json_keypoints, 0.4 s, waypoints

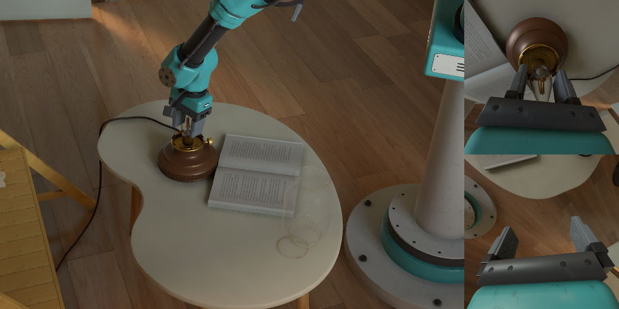R 550 -37 306, 24 29 -93, 96 4 26, 94. L 685 296 122, 9 5 -99, 91 -40 6, 47. Camera 192 1771 1265, 19 -76 -62, -96 -27 4
{"right": {"points": [521.4, -71.0, 417.1, 495.1, -39.1, 290.9, 605.0, -34.2, 320.7]}, "left": {"points": [673.6, 289.5, 241.8, 715.3, 282.5, 124.6, 653.9, 309.6, 120.4]}}

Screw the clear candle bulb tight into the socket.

{"right": {"points": [521.4, -71.1, 417.1, 495.1, -39.2, 290.8, 605.0, -34.3, 320.6]}, "left": {"points": [683.6, 295.7, 243.6, 714.7, 309.1, 123.7, 652.7, 283.2, 123.6]}}
